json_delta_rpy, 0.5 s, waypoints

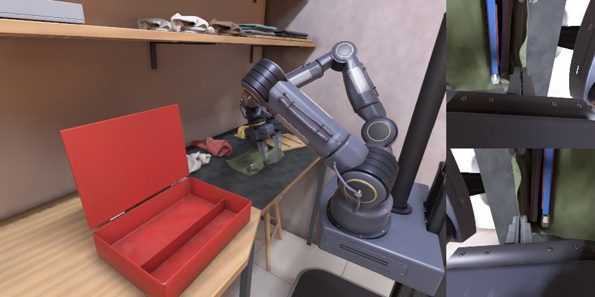R 411 -124 81, -29 10 -95, 95 -9 -30, 2. L 423 -13 72, -31 -3 -95, -94 13 30, 2. Base. Camera 57 845 471, 51 -77 -38, -83 -56 2

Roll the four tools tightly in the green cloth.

{"right": {"position": {"x": 18.1, "y": -1.4, "z": 2.3}, "rotation": {"roll": -1.3, "pitch": 6.7, "yaw": 0.4}, "grip": 0.00}, "left": {"position": {"x": 20.7, "y": -1.1, "z": 4.0}, "rotation": {"roll": 2.5, "pitch": 5.9, "yaw": 0.2}}, "base": {"forward": 0.0, "left": -0.2, "turn_left": 0.0}}
